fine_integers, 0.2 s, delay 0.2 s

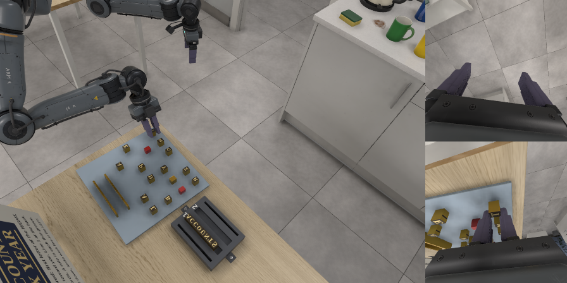R 341 -360 42, 19 -38 -91, 89 45 0, 19. L 545 18 75, 0 0 -100, 0 100 0, 94. Base. Camera 329 -1063 932, 19 56 -80, 97 -23 7
34075,-36007,4197,14409,23426,-3219,1926,54515,1813,7466,-2,31416,0,9400,0,0,0

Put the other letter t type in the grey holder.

35442,-40011,7529,14227,23457,-2964,1126,54522,1803,7473,-1,31415,0,9400,19,8,1
